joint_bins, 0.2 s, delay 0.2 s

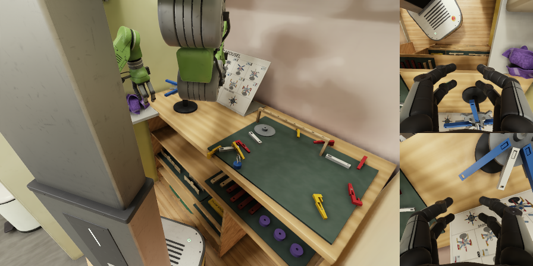R joints -8 22 43 54 105 165 76, 593 -124 184, 0 1 -100, 81 59 1, 48, tips 18 -32 147, 18 32 147, -18 32 146, -18 -32 147. L joints -9 -49 76 94 115 157 -1, 365 141 155, 10 -6 -99, 56 83 0, 38, tips 18 27 147, 18 -27 147, -18 -27 147, -18 27 147. Torso joints 751. Base. Camera -326 -342 558, 76 25 -60, 31 -95 0

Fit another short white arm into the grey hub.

151 102 156 124 136 119 76 99 128 128 128 128 128 128 128 128 128 128 128 128 128 128 128 128 128 128 128 76 128 128 128 128 128 128 128 128 128 128 128 128 128 128 128 128
